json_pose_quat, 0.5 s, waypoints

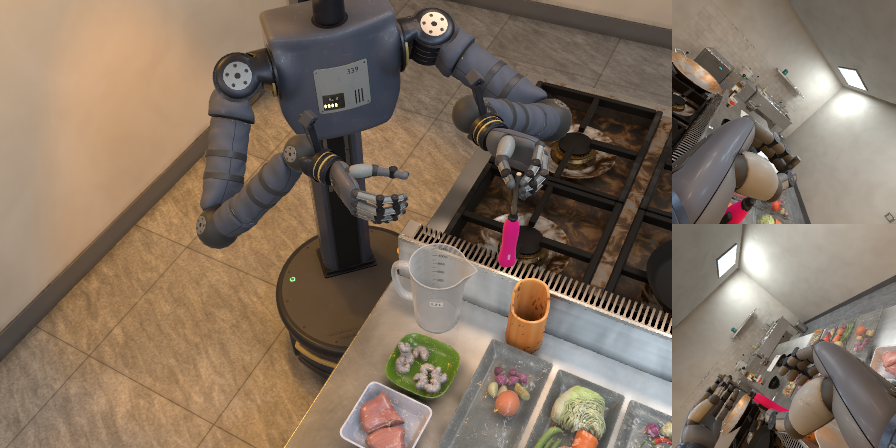R 543 0 371, 36 93 0, 93 -36 0, 46, tips 15 16 124, 21 77 125, 4 77 125, -12 78 122, -28 79 110. L 650 171 427, 87 -49 -1, -48 -86 -14, 4, tips 15 -35 124, 21 -55 125, 4 -54 125, -13 -52 122, -28 -51 109. Camera 1400 -258 1271, -67 10 -74, 25 96 -9
{"right": {"position": [0.543, 0.000, 0.371], "rotation": [0.401, -0.583, -0.402, -0.581], "gripper": 0.046, "thumb": [0.015, 0.016, 0.124], "index": [0.021, 0.077, 0.125], "middle": [0.004, 0.077, 0.125], "ring": [-0.012, 0.078, 0.122], "little": [-0.028, 0.079, 0.110]}, "left": {"position": [0.650, 0.171, 0.427], "rotation": [0.129, 0.674, -0.226, 0.691], "gripper": 0.004, "thumb": [0.015, -0.035, 0.124], "index": [0.021, -0.055, 0.125], "middle": [0.004, -0.054, 0.125], "ring": [-0.013, -0.052, 0.122], "little": [-0.028, -0.051, 0.109]}}

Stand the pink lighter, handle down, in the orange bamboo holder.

{"right": {"position": [0.541, -0.002, 0.371], "rotation": [0.402, -0.582, -0.403, -0.581], "little": [-0.028, 0.080, 0.110]}, "left": {"position": [0.689, 0.213, 0.395], "rotation": [0.112, 0.679, -0.217, 0.692], "gripper": 0.000, "thumb": [0.015, -0.045, 0.121], "index": [0.020, -0.049, 0.123], "middle": [0.005, -0.051, 0.124], "ring": [-0.013, -0.050, 0.122]}}
